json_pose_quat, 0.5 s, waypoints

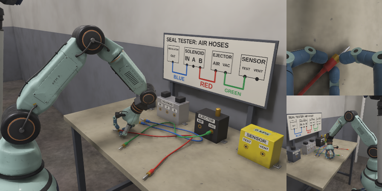R 385 37 858, -31 48 -82, 52 81 28, 22, tips 0 -21 131, 15 9 132, -16 9 131. Base. Camera -160 -843 1388, 59 75 -32, 79 -62 0
{"arm": {"position": [0.385, 0.037, 0.858], "rotation": [0.218, -0.234, -0.925, -0.204], "gripper": 0.022, "thumb": [0.000, -0.021, 0.131], "index": [0.015, 0.009, 0.132], "middle": [-0.016, 0.009, 0.131]}, "base": [0.000, 0.000, 0.000]}

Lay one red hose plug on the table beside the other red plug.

{"arm": {"position": [0.386, 0.039, 0.862], "rotation": [0.218, -0.232, -0.924, -0.210], "gripper": 0.000, "thumb": [0.000, -0.014, 0.130], "index": [0.009, 0.005, 0.130], "middle": [-0.009, 0.004, 0.129]}}
